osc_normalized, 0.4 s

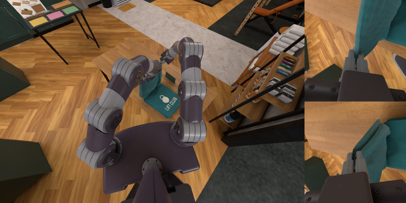R 669 -242 354, 41 31 -86, -67 -53 -52, 7. L 528 -54 354, 40 33 -86, -67 -53 -52, 7. Base. Camera 6 -16 981, 44 -9 -89, -21 -98 0

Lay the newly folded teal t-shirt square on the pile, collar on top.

[-0.157, -0.123, -0.161, -0.033, 0.046, 0.000, 0.90, -0.161, -0.125, -0.159, -0.031, 0.044, -0.006, 0.88, 0.000, 0.000, 0.000]
